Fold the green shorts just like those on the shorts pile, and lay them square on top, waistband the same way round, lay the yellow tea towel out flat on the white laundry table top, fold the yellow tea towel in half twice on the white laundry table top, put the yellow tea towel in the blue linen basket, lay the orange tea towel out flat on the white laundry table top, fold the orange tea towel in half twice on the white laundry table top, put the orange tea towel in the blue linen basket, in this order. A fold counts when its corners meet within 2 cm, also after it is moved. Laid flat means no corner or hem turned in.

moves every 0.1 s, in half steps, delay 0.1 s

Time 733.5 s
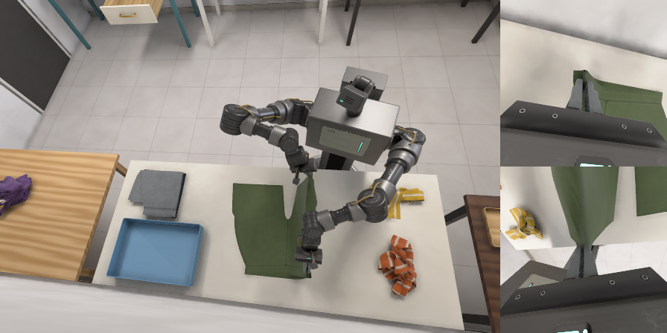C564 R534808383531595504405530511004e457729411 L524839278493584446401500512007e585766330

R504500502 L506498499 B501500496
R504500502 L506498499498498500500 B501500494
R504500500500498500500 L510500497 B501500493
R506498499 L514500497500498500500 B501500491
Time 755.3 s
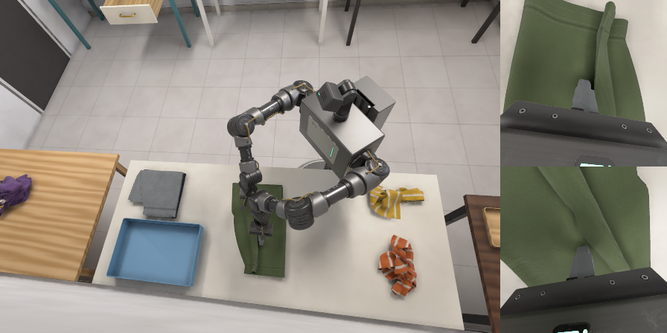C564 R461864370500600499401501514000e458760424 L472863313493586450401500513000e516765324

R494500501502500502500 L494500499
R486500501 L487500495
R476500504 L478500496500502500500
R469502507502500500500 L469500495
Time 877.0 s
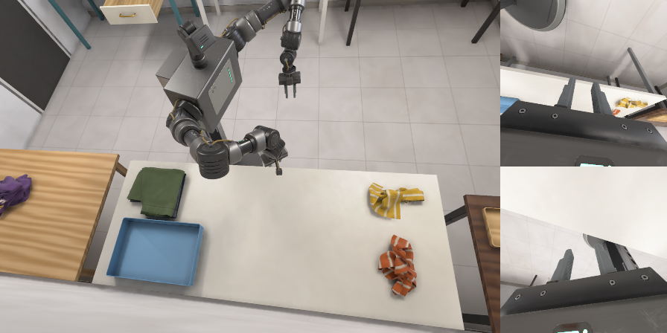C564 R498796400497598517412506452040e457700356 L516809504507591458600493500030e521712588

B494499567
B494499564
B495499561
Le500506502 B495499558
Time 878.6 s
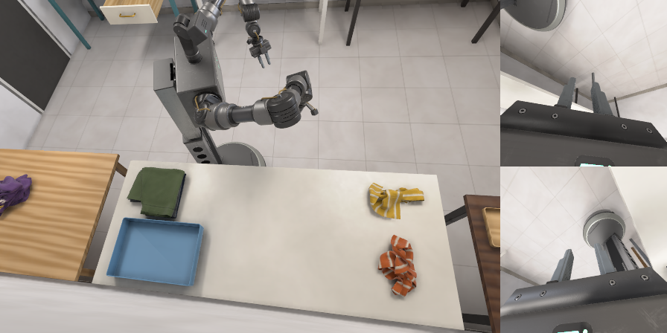C564 R522796459489598513449506414040e507700398 L486809558527591467586493551030e451717634

Le500504500 B501500501
B506500496
B514499491
B521499487
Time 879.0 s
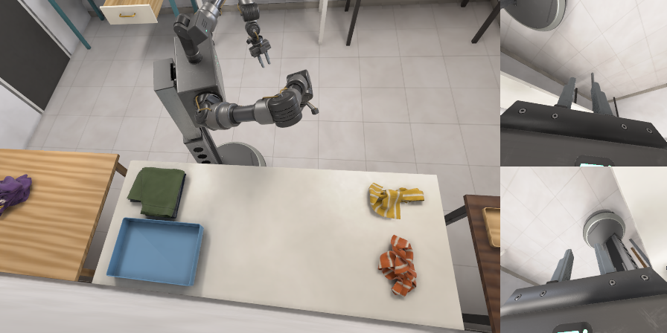C564 R523796458489598513448506415040e508700396 L487809558527590467586493550030e457717633

R508504497500500500500 B528499485
B534499483
B541499477
L502500500 B546499473
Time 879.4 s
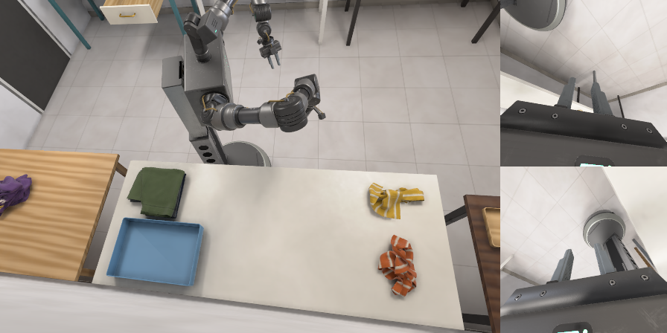C564 R534796451490599514442506418040e515700390 L505809553524591465589493544030e481717631

L502500498 B552499468
B557499464
B562498460
B565498456
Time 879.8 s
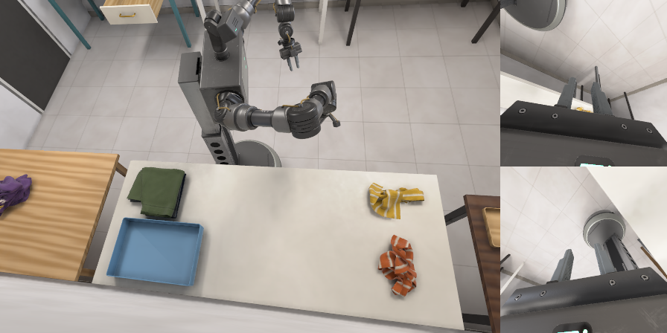C564 R552796439492599515434506425040e528700380 L535809544521591463594493534030e521717623

B567498454
R500500496 B568498453
L498498498 B571497450
B572497449
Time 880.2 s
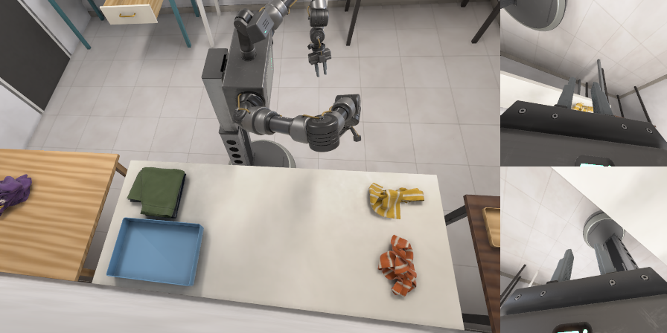C564 R573796421494599516424506435040e540700365 L571809527515591460598493520030e570717606

B572497450
B571497450
B569497451
B566497454
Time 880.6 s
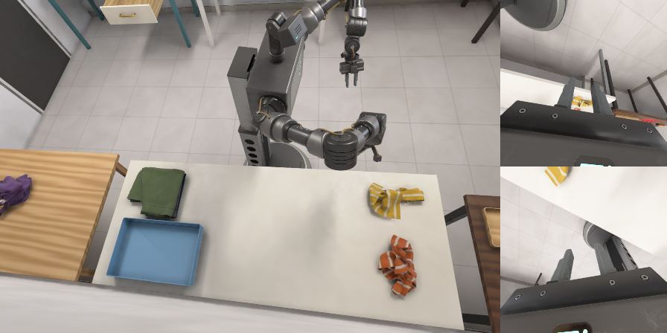C564 R593797397496598517415506448040e551700349 L607809502508591459600493505030e617717582

B564497455
B561498457
B557498461
B552498463
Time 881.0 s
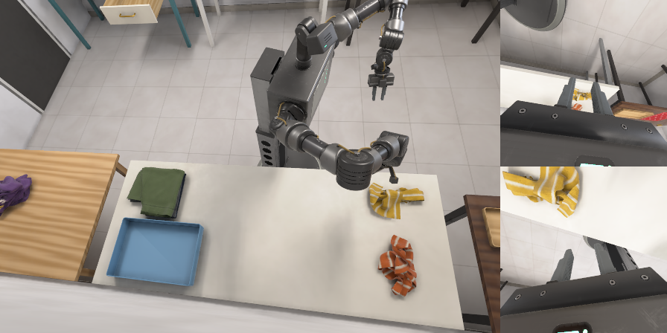C564 R606796375499598517409506460040e558700333 L634809477503591458599493492030e654717556

B546498467
R496498502 B540499472
B534499477
B527499481
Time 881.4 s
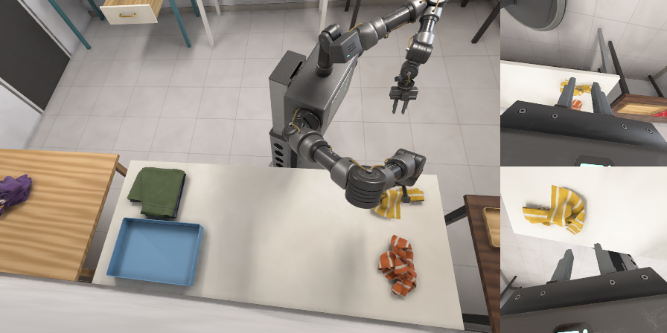C564 R614797358500598517405506469040e562700322 L652809457499591458598493482030e677717535

B521499486
L496498504 B514499491
B507500496
L496498504
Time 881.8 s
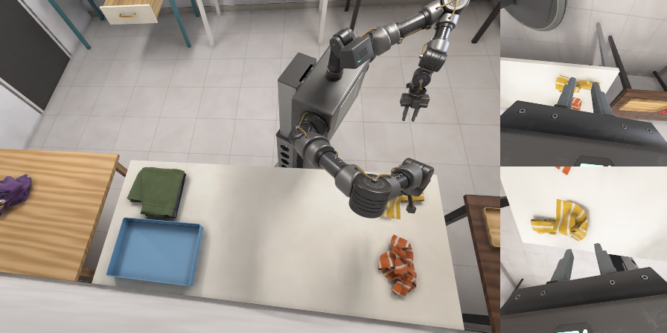C564 R617797351501598517404506472040e564700318 L659809449497591458597493478030e685717528

R496496504
hold
hold
R502502498
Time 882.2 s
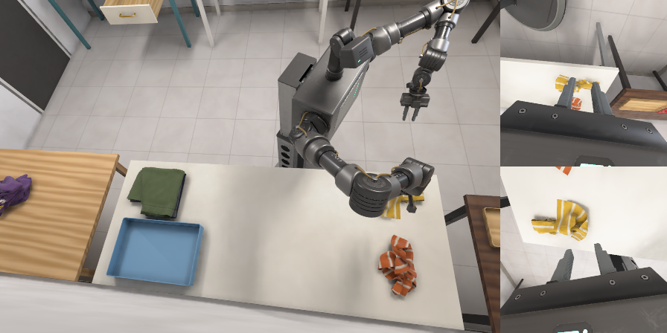C564 R617796352501599517404506472040e563700318 L658809449497591458597493479030e685717528

hold
hold
hold
R502506500500492498500 L495504492500498500500
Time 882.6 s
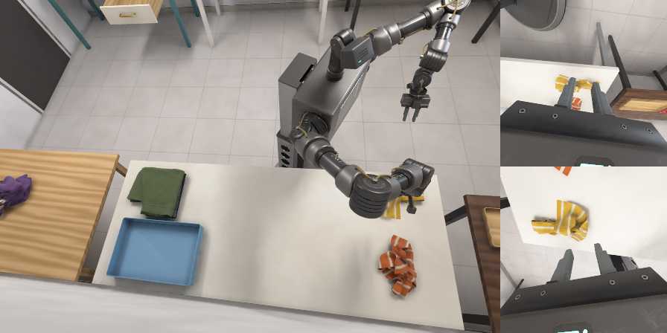C564 R617796351501599517404506473040e563700318 L658809449497591458597493478030e685717527

R506514497498484496500e508516495 L490512483502496500500e513510469
R510524495497476494500 L485518471502494502500e515510444
R513532493497470492497 L482522464502494502500
R513534493497466492500e518526496 L480524462504492502500
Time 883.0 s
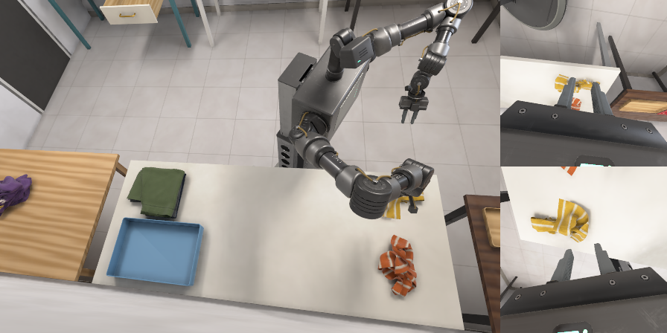C564 R618800351502599516409508460040e565703317 L656812445498591459598494481030e688719517

R512532495495466492500e515536490 L480524462504492502500
R514532495495464490500 L480524462502492500500
R514534495495464490500 L478526462502492502500
R513534493495466492500 L478524462502492502500
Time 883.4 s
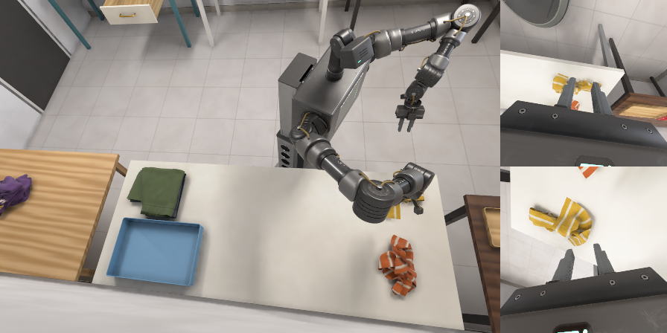C564 R621807350504599514423512438037e569710316 L652817437500592461599495487030e689720500

R514532495497466492500 L480524462502492502500
R514532495497464490500e510528495 L480524462502492500500
R514532495495464490500e507534491 L480524462504492502500
R513532493495466490500e507532493 L480524462504492502500
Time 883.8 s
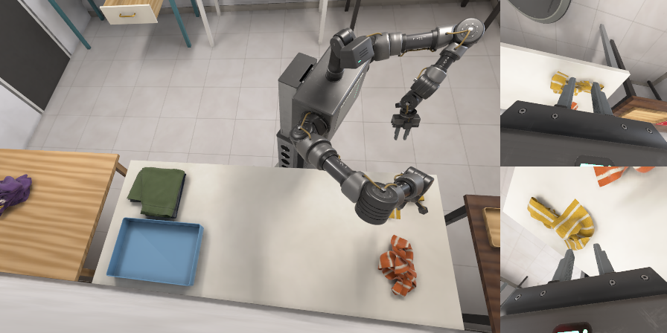C564 R624814348507599512442514420037e571715315 L647822429501593463600496493030e688723483

R514532495497466492497 L480526462502490502500
R514532495497466492500 L480524464502492500500
R514532497495466490500 L480524464502492502500
R514532497495466490500 L480524462502492502500
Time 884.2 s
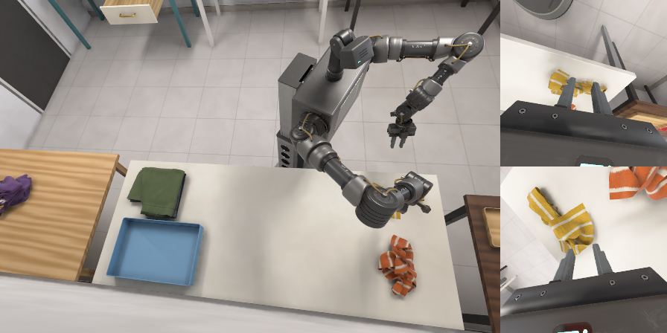C564 R627821347509599512465514408034e573720315 L643828420502594465600497499030e685726469

R512532495497466492500 L478524462504492502500
R513532493497466492500 L478524462504492500500e476512440
R513532493495466490500e504530496 L480524462502492500500e474512442
R514534495495464490500e501540492 L480524462502492502500
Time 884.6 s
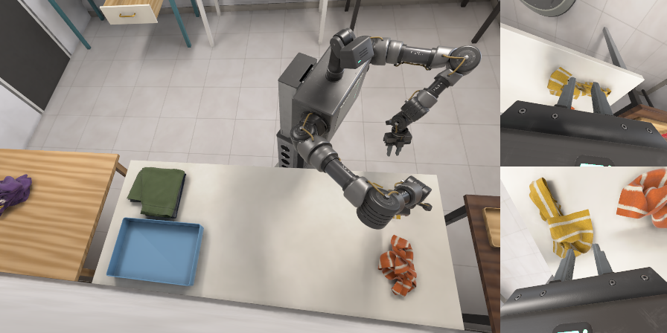C564 R630828346512599512490513401034e575725314 L639833412504595468600498505030e680729457

R512534495495464490500e499542492 L480526464504492502500
R514532495497466492500e502532496 L480526464504492502500
R514530495497466492497 L480524462502492502500
R514532495495466490500 L480522462502492502500
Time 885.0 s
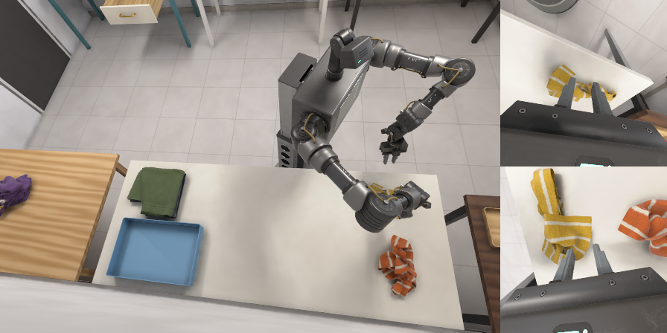C564 R633835344515598513516510402034e576733313 L635838404504595470599499511030e674734447

R514532497495466490500 L480524462502492500500e476534464
R514532495497466492500e504530500 L480524464502492500500
R514532495497464492500e497538494 L480524464502492502500
R514534495497466490500e500526496 L480524462502492502500e477536472
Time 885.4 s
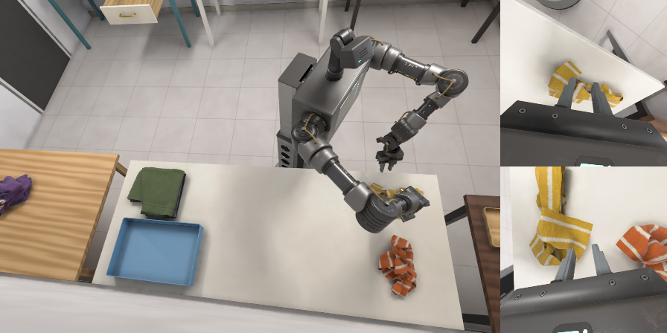C564 R636842343518597514541506409031e577739313 L631844396505596472599499517030e669740440

R512532495495468490500e504524502 L480524462502492502500e482548480
R510524495495472492500 L483520472502494500500e484538481
R510516497498480496500 L488514481502496500500
R504510500500490498500 L493508491
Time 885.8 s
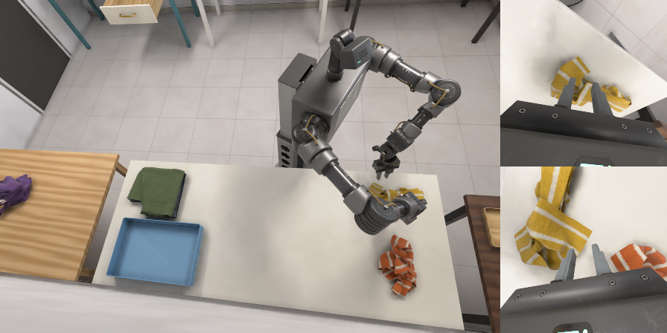C564 R638848342520597516560500420031e578743314 L627848389506596474598500522030e665748436

R500502502500496498500 L498500496500498500500
hold
hold
hold
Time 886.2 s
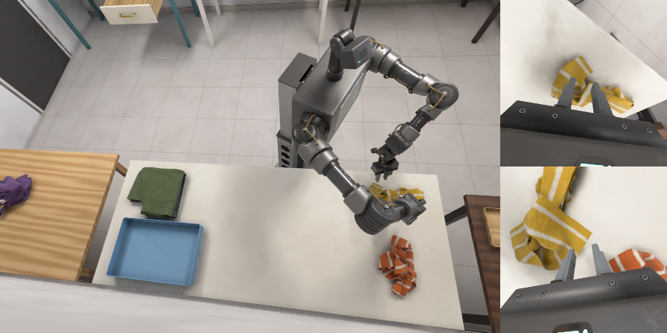C564 R638849342520597516563500422031e578743314 L626849388506597475597500523030e665748435

hold
L502500500
hold
hold
L500500502
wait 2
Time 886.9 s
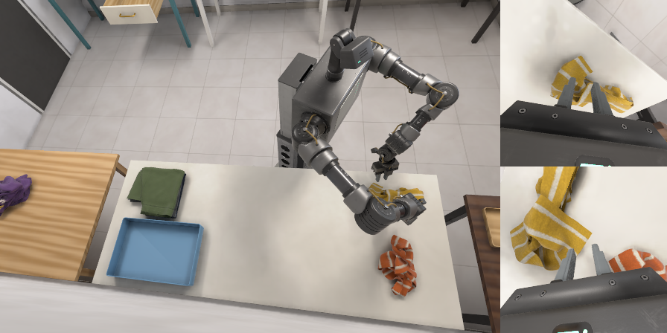C564 R638849342520597516563500422031e578743314 L627849388506597475597500523030e665748435

R506504503498500502500 L502506496502500502500
R511510505497502506497 L505512491506500503497
R517518508493502509500 L509518489511500505500
R521524510491502511500 L509524487513502507500e494526497
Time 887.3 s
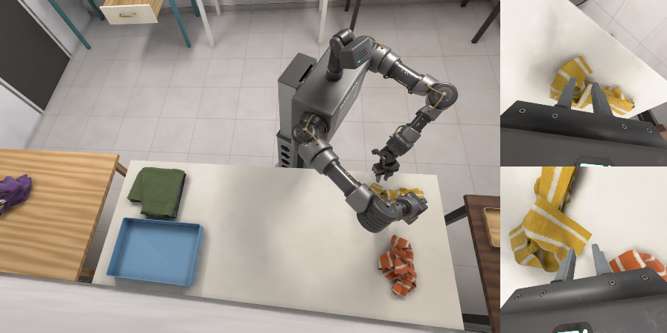C564 R640851343517598514562500422031e582744317 L627851387504598479597501523027e664749435

R519530510489502513500e548524539 L509528487515502507500e492534497
R515532509489502513500e542534538 L507530489515500507500e487534493
R511534507491502511500e536536535 L505534493513500507500
R504536504491502511500 L502536496511500507500
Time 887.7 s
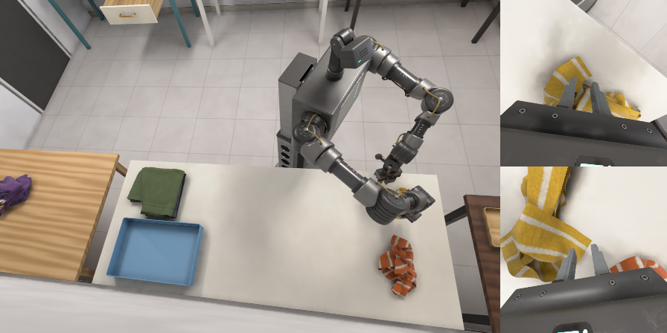C564 R644857345508599507561500421028e591750325 L629858385499599489597504522027e662756433

R502538502 L500536498506500503500
R502536500498500502497 L500536500e490536499
R498530498 L500528500e497536506
R500520500 L500520500e496532504
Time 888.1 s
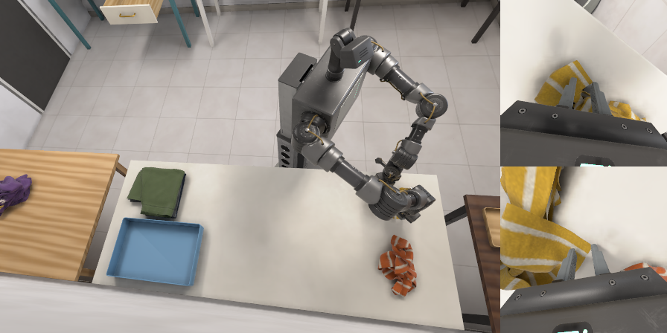C564 R644865345505600505561501421027e594756329 L629865384497600492597505522027e660763433

R500512500 L500510500
L500504502
hold
hold
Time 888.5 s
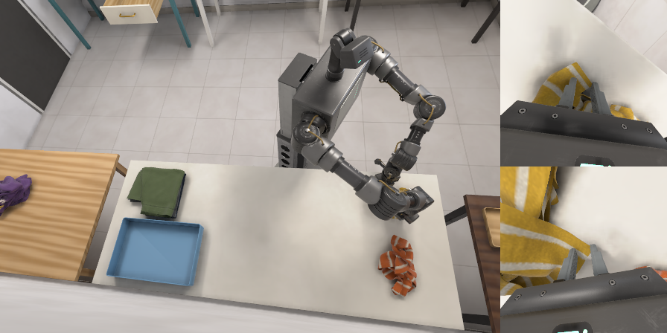C564 R644866345505600505561500421025e594757329 L629866384497600492597505522027e660765434

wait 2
R498500502 L500502500502500500500
R498502502 L498506498
R500504500498500498500
R500502500
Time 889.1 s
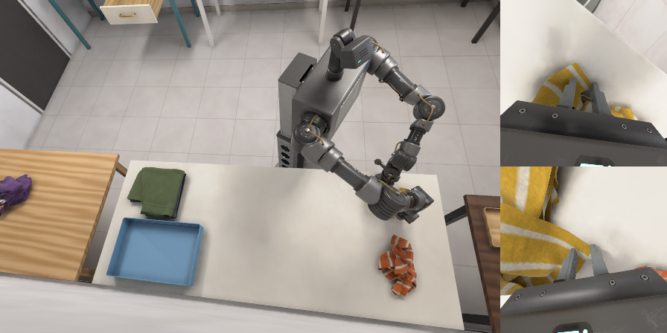C564 R644867345505600504561500421025e594757329 L629867384497600493597504523027e659766433

R500500502500500500500 L500500500500500500497
hold
hold
hold
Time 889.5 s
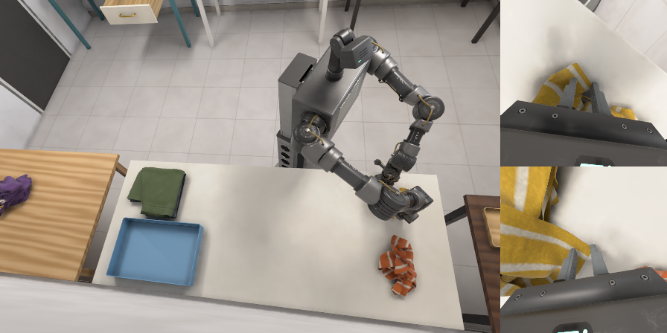C564 R644867345506600504561500421025e594757329 L629867384497600493597504523024e659766433

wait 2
R500502500 L500502502
R500504500 L500504500
R500506500 L500504500
R500506500
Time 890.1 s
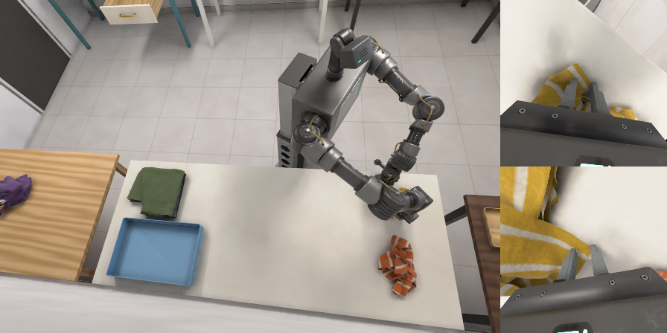C564 R644867345506600504561500421025e594758330 L629867384497600493597504523024e659766433

L500506500
hold
L500504500
hold
hold
R500504500
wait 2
R498504500500500500496 L498504500500500500497
R498506502
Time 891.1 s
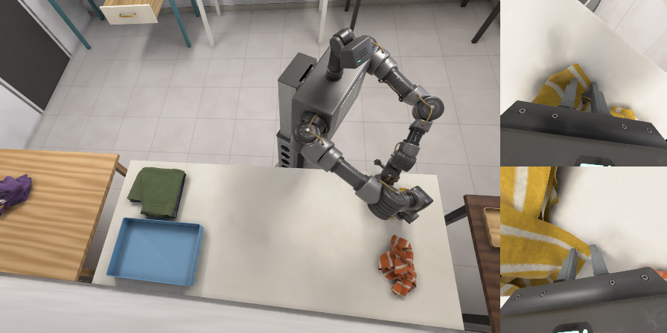C564 R644867345506600504561500421025e594758330 L629867384497600493597504523024e659766433

R496506504500500500492 L496504498500500500492
R496504504 L494504499
R496504504500500500496 L494504499500500500497
R496506504 L494506499
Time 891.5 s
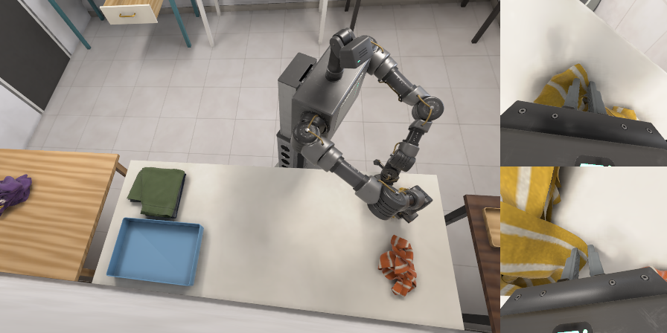C564 R643867346506600504561500421013e594758330 L628867384498600493597504523013e658766433

R496506502500500500494 L496506498500500500493
R498504502500500500494 L496504500500500500493
R500504498500500500495 L500504500500500500495
R500506498
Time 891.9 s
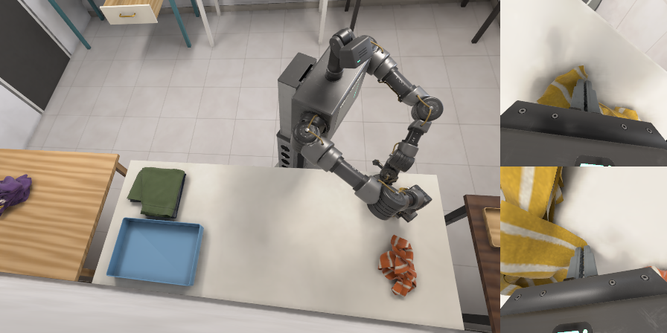C564 R643867347506600504561499421001e594758329 L627867384497600493597504523000e658766433

L502506500
hold
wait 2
R500490500 L502490500
R500474500 L502474500
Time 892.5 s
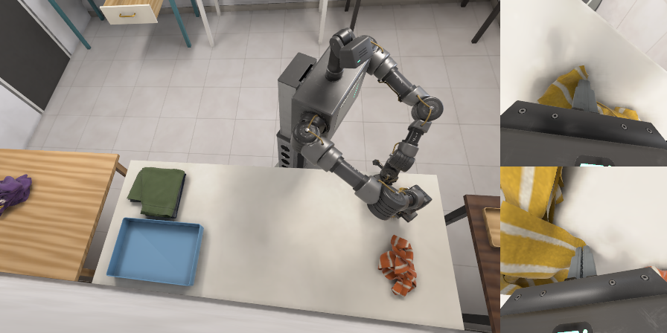C564 R643867347506600504561499421001e594757329 L627867384497600493597504523000e658766433

R500462498502502500500 L500462498
R498462500 L498462500
R498474502 L498476500
hold
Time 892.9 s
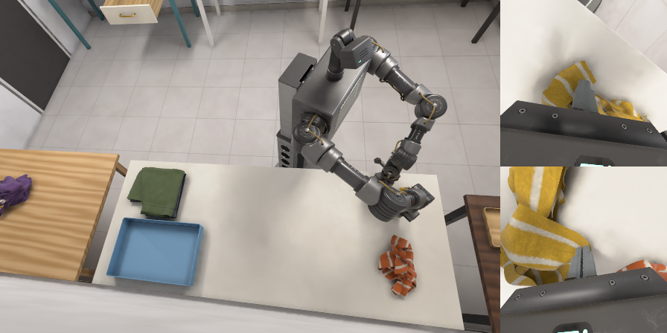C564 R643860347506600504560500420001e593752327 L627860384497600492597504522000e660762433

R502500500 L502500500
hold
hold
hold
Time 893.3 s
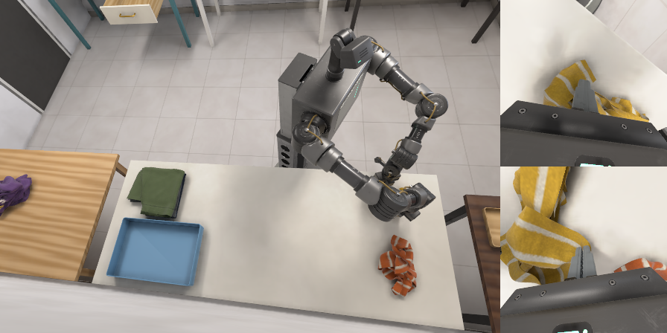C564 R643860347506600504560500420001e593752327 L627860384497600493597504523000e660762433

L500500504500508500510
L501500508500516498511
L503500510500526498500
L503500512500534498514
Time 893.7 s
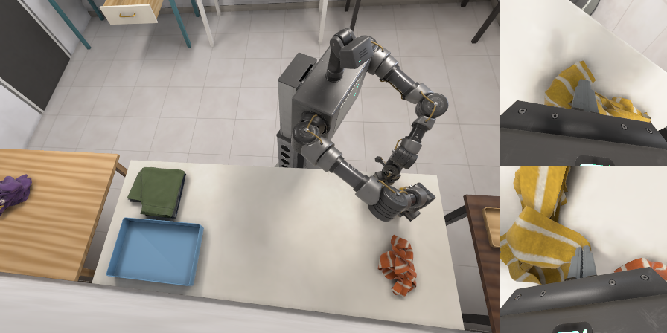C564 R643860347506600504560500420001e593752327 L627860385497600493599504515011e660761433

L503500514502536498500e502484498
L501502512502538498507e500484496
L501502510500538498500e500486496
L503502508500538498507
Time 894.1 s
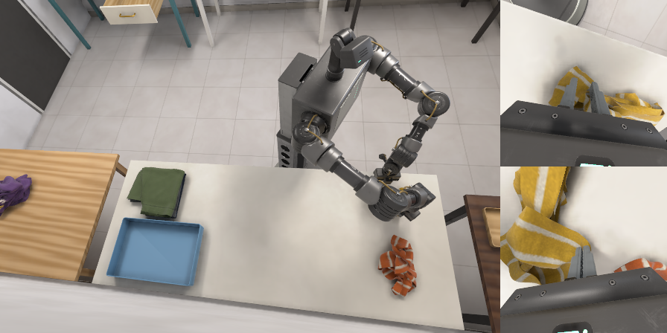C564 R643860347506600504560500420001e593752327 L628860387497600494599502488026e661758433

L503502508500538498500
L501504508500538498507
L501504506502536498500e498502498
L500506504502536498504e498512500
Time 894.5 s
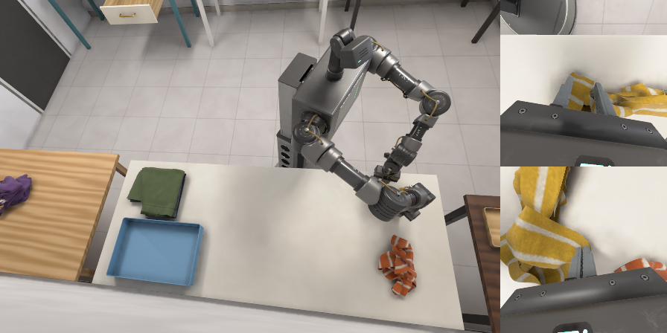C564 R643860347506600504560500420001e593752327 L628861389497600495592501461040e661757433

L500514502500530498500
L500522502500522500500
L500524500500512500500
L500522500e496524502
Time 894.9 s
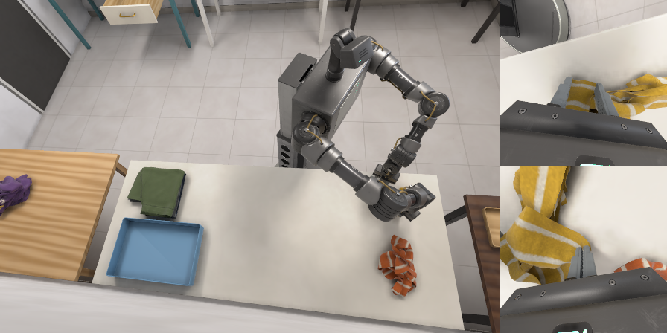C564 R643860347506600504560500420001e593752327 L628864389497600496583500444044e660760433

Le501520506
L500504500500500500500
L502500500
hold
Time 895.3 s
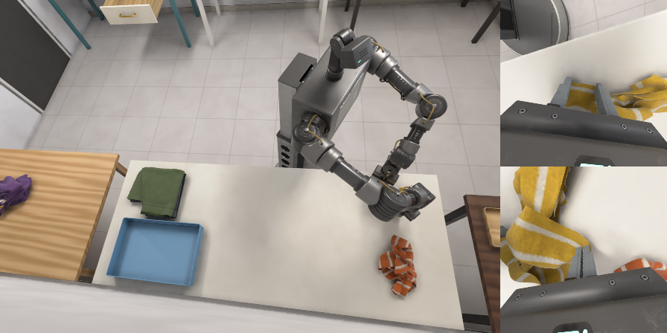C564 R643860347506600504560500420001e593752327 L629866389497600496582500443044e660762433

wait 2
L498502500
L498504498
L498504498
hold
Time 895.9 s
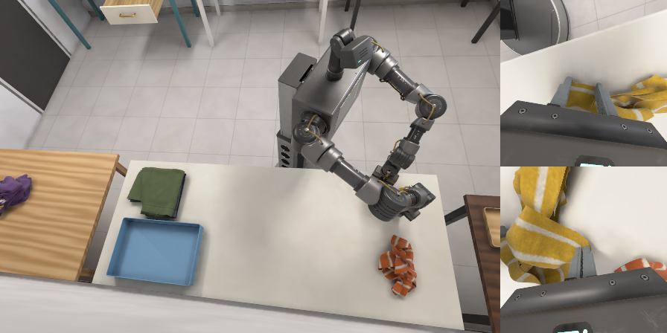C564 R643860347506600504560500420001e593752327 L628867389497600496582500443044e659763433

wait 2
L500502500
L500504500
L500504500
L500504500
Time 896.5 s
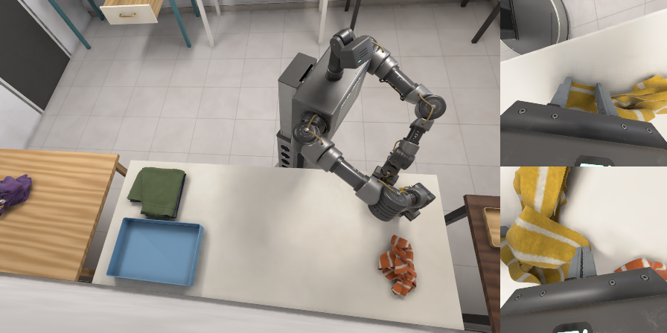C564 R643860347506600504560500420001e593752327 L628867389497600496582500443044e659763433

L500506500
hold
L500504500
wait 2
L498504502500500500495
hold
L496504502500500498490
hold
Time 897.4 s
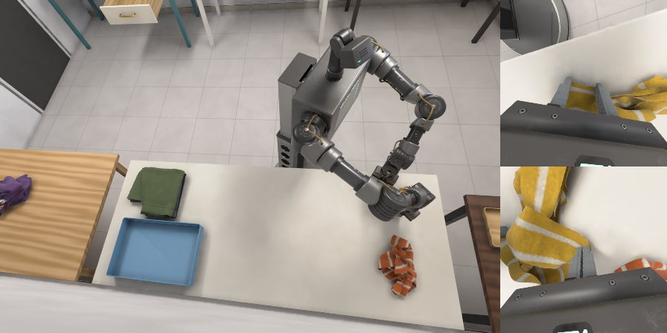C564 R643860347506600504560500420001e593752327 L628867389497600496582500443034e659763433

L498504502500500500495
L496504504
L496504504500500500494
L496504504
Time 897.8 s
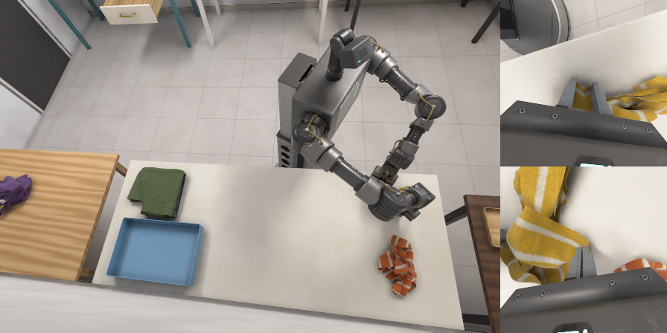C564 R643860347506600504560500420001e593752327 L627867389497600496582500443023e659764433

L496504502500500500495
L496504504
L498506502500500500495
L498504504
